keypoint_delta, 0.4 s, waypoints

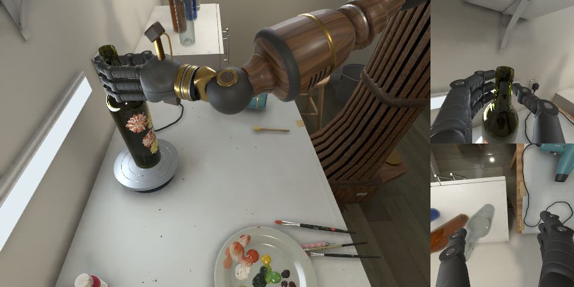R -100 203 1073, 0 100 0, 2 0 -100, 126, tips 0 -75 145, 23 74 147, 0 74 147, -23 74 147. L -199 227 419, -92 0 38, 38 -1 92, 28, tips 0 25 144, 23 -19 146, 0 -20 146, -23 -21 146. Camera 516, -2 73 69, 100 3 0

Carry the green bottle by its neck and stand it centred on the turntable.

R501499501500500499500500499 L500510499495500488505500516t500479493i500511496m500511496r500513496
